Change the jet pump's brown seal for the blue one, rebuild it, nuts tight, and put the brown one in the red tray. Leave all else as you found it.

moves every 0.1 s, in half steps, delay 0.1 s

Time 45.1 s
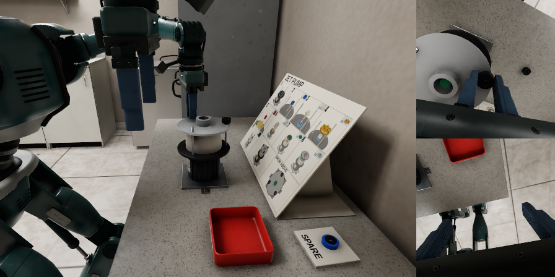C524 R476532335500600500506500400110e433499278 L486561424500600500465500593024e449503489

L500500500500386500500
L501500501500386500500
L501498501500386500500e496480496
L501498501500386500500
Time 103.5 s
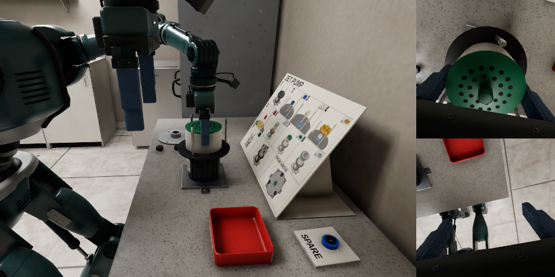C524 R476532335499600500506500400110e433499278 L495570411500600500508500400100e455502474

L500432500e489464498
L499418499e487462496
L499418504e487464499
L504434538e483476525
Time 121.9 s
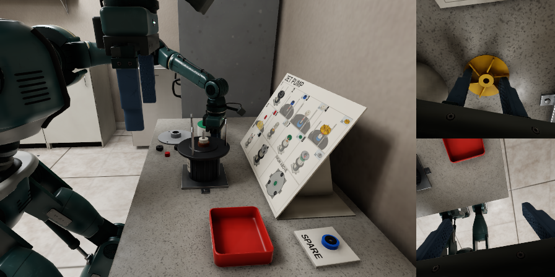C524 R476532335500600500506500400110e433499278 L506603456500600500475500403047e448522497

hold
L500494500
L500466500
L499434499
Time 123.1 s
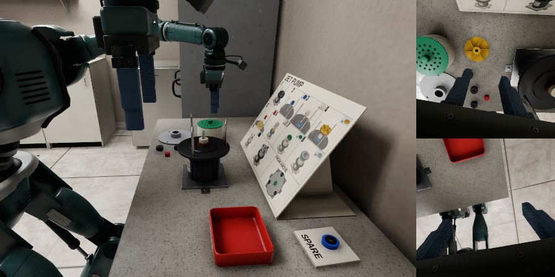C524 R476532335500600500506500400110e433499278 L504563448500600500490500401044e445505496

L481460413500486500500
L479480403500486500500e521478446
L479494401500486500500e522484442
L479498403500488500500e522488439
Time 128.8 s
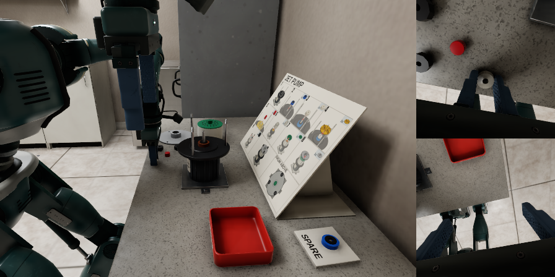C524 R477532338500600500506500400107e435499280 L455603432500600500508500400025e445516499

R526498606500500500460e558468573 L500494500
R526500606500500500460e556468582 L501464499e492474503
R527500608e552474586 L501430501e484454512
R526500609501498499500e547482591 L502408513e470448524
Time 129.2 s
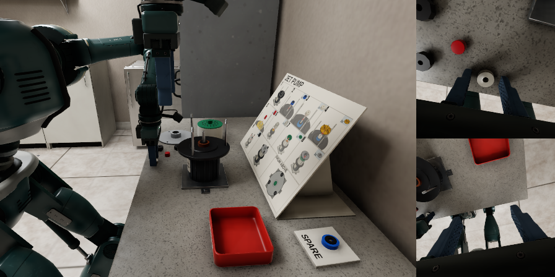C524 R483532363499600500506500400067e450491301 L455599432500600500508500400044e444512500

R526500609e542486594 L504400525e458450535
R527502608e537490597 L508408545499500501500e445460547
R527506608e531494600 L512422562
R526518606 L516444581
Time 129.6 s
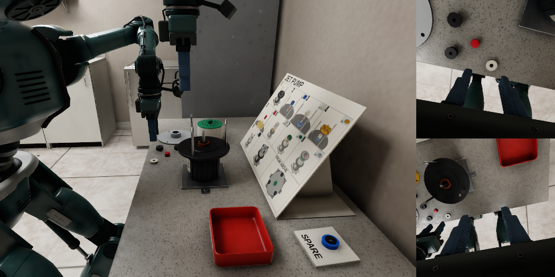C524 R489532386500600500507500400049e458489322 L456579439500600500508500400044e432503510

R525534601 L517462595
R523556588 L517480601
R518572573 L519494605
R512580546 L519500605
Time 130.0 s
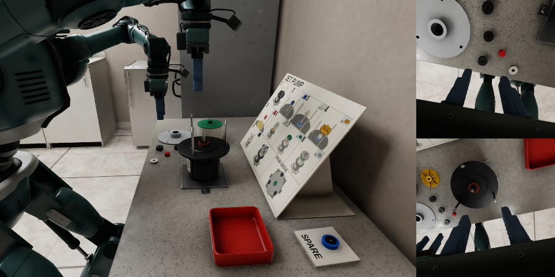C524 R493539405500600500507500400049e462492337 L459572457500600499508499400044e419506520

R507576522 L518500602e439522529
R503548508 L516500593e449518521
L513500579e460516515
L508502548
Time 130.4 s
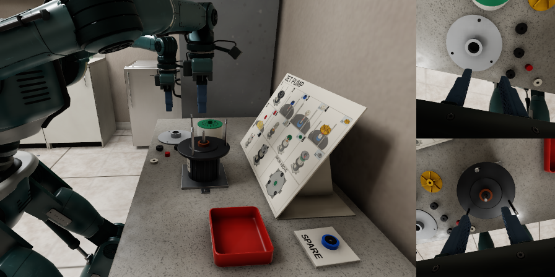C524 R495554411500600500507500400049e465499343 L463572478500600500508500400044e406511527

hold
hold
hold
R501530499
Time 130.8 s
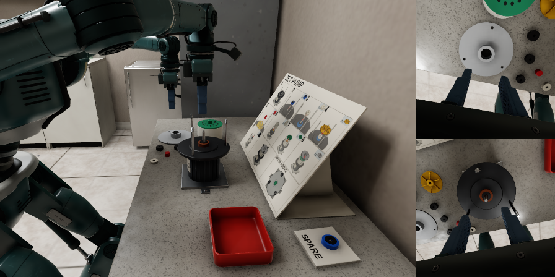C524 R495554411500600500508500400049e465499343 L464572484500600500508500400044e403512528

R504562498e508522500
R507582498
R506584500 L500500500
R503576500
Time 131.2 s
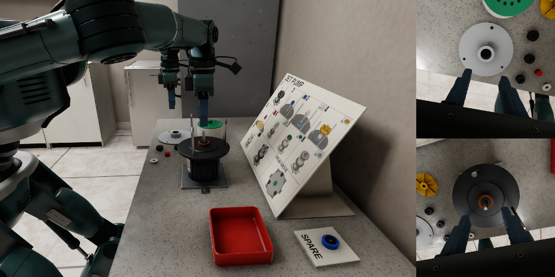C524 R496567411500600500508500400049e467506342 L464572484500600500508500400044e403512527

R503558500
R501536501
R500520500
R500508500
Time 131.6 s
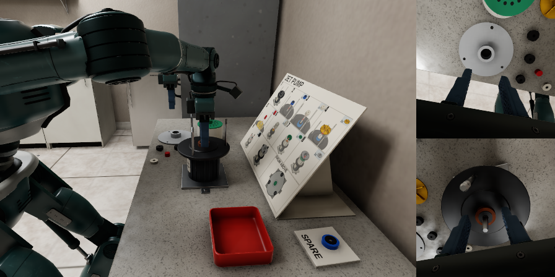C524 R496577411500600500508500400049e467510343 L464572484500600500508500400044e403512527

hold
hold
R500500500500498500460
R500500500500498500460
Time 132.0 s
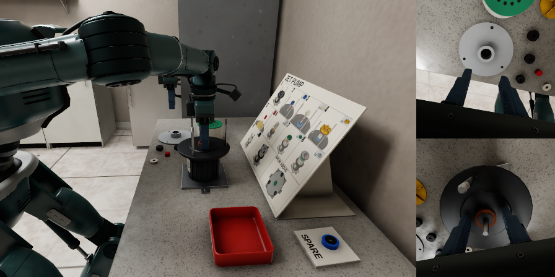C524 R496578411500600500508500400049e467511343 L464572484500600500508500400044e403512527

R500500500500500500460
R500500500500502500465
hold
hold
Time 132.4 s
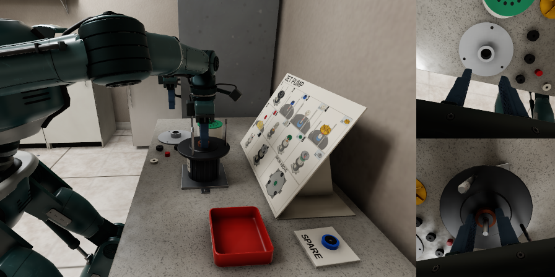C524 R496578411500600500508500400031e467511343 L464572484500600500508500400044e403512527

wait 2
R500466500
R500430500
R500396500
R497380495
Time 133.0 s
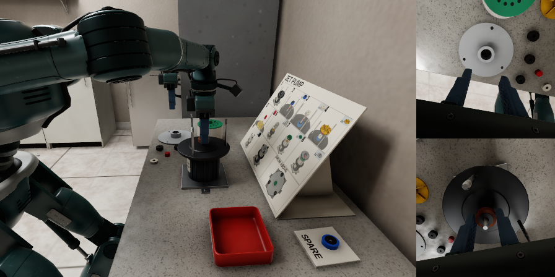C524 R496571411500600500508500400031e466506342 L465572484500600500508500400044e403512527

R488402468
R479450436e489470437
R477496412e488484411
R472510402
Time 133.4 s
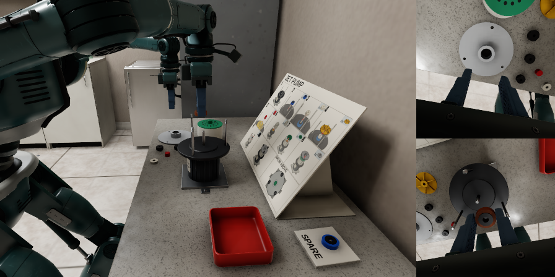C524 R494554404501600500508500400031e464499335 L464572484500600500508500400044e403512527

R470514401
R472520405
R475542414
R479562428
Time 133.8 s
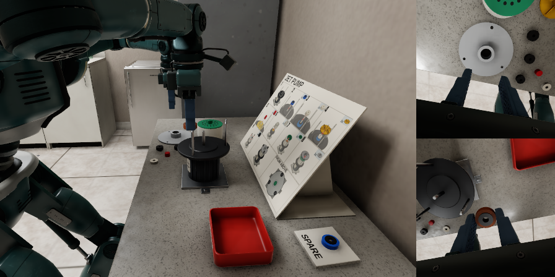C524 R488556384501600501508501400031e460499314 L464572484500600500508500400044e403512527

R484580446e486532453
R489592458
R491598471
R495600479
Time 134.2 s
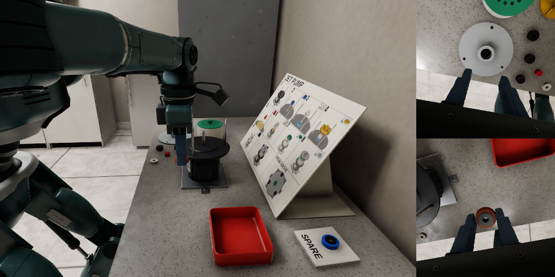C524 R484575370500600500508500400031e457509301 L464572484500600500508500400044e403512528

R498600487
R498598493
R500582497e509532511
R501564499
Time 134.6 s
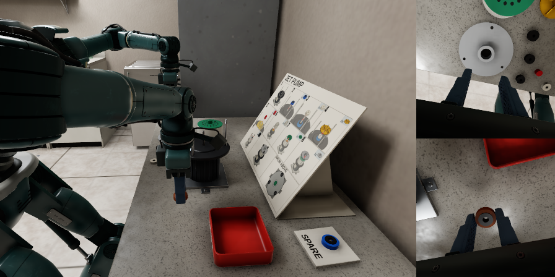C524 R484594368500600500508500400031e458517301 L464572484500600500508500400044e403512527

R500540500
R500524500
R500510500
hold
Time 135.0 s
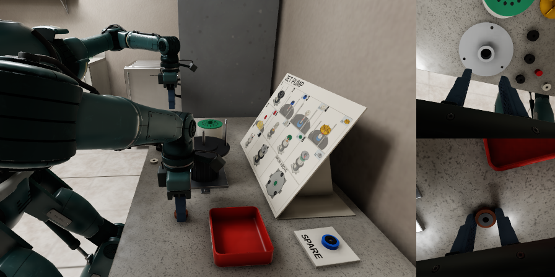C524 R484604368500600500508500400031e459521302 L464572484500600500508500400044e403513527

R500504500
hold
hold
R500502500
R500500500
hold
R500500500500500500519
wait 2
